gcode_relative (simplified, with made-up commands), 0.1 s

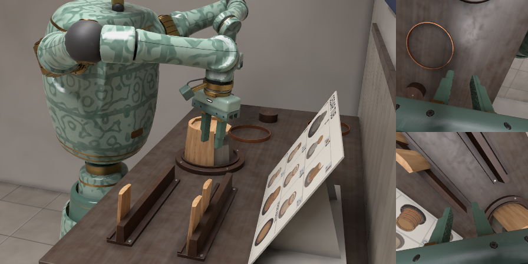R 547 -196 165, -10 2 -99, -97 22 10, 34. L 338 247 157, -1 -1 -100, -96 -26 1, 30. Base. Camera 1056 -1100 586, -48 80 -36, 85 52 2

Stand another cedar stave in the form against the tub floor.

T1 G91 G1 X12.2 Y-24.0 Z-2.8 A-0.2 B0.2 C5.6 S33.7
